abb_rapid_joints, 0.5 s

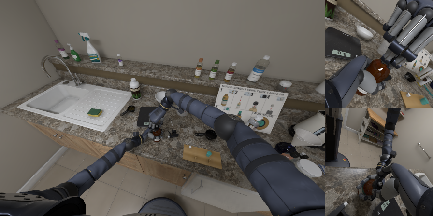R joints 71 -3 -84 45 112 -81 -93, 510 97 1059, -3 4 -100, -70 71 5, 29, tips 15 23 124, 23 67 125, 7 67 126, -10 40 66, -21 39 60. L joints 8 29 -34 85 114 -17 -10, 520 70 977, 10 -94 -31, -99 -11 0, 17, tips 15 -22 123, 21 -57 124, 5 -52 125, -12 -63 121, -27 -74 109. Torso joints 901. Base. Head 8 45. Camera 130 11 1616, 70 10 -71, 14 -99 0
T_ROB_R: MoveAbsJ [71.3,-2.6,-83.8,45.4,112.1,-81.0,-92.8], vmax, fine, tool0;
T_ROB_R: g_MoveTo 29.1;
T_ROB_R: Set_thumb [15.0,22.8,124.2];
T_ROB_R: Set_index [23.2,66.6,125.1];
T_ROB_R: Set_middle [6.6,67.3,125.8];
T_ROB_R: Set_ring [-9.5,40.1,65.8];
T_ROB_R: Set_little [-21.3,39.1,59.6];
T_ROB_L: MoveAbsJ [7.9,29.0,-34.2,84.9,113.5,-17.4,-9.6], vmax, fine, tool0;
T_ROB_L: g_MoveTo 17.3;
T_ROB_L: Set_thumb [15.0,-22.3,122.8];
T_ROB_L: Set_index [20.7,-57.0,123.6];
T_ROB_L: Set_middle [4.8,-52.3,124.6];
T_ROB_L: Set_ring [-12.0,-62.8,120.7];
T_ROB_L: Set_little [-27.5,-73.7,108.8];
Set_torso [901.4];
Set_base [0.0,0.0,0.0];
Set_head [7.9,44.9];

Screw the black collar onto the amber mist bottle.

T_ROB_R: MoveAbsJ [69.2,9.5,-84.9,68.2,103.0,-58.4,-57.7], vmax, fine, tool0;
T_ROB_R: g_MoveTo 11.0;
T_ROB_R: Set_thumb [16.4,40.0,120.0];
T_ROB_R: Set_index [22.5,58.2,123.3];
T_ROB_R: Set_middle [5.7,58.8,122.4];
T_ROB_R: Set_ring [-9.5,40.1,63.3];
T_ROB_R: Set_little [-20.8,39.1,57.1];
T_ROB_L: MoveAbsJ [7.8,29.0,-34.1,84.8,113.6,-17.6,-9.8], vmax, fine, tool0;
T_ROB_L: g_MoveTo 2.1;
T_ROB_L: Set_thumb [16.5,-48.3,116.8];
T_ROB_L: Set_index [19.6,-42.3,118.9];
T_ROB_L: Set_middle [4.9,-48.5,122.8];
T_ROB_L: Set_ring [-12.1,-58.6,119.1];
T_ROB_L: Set_little [-27.1,-71.0,108.7];
Set_head [7.8,44.9];
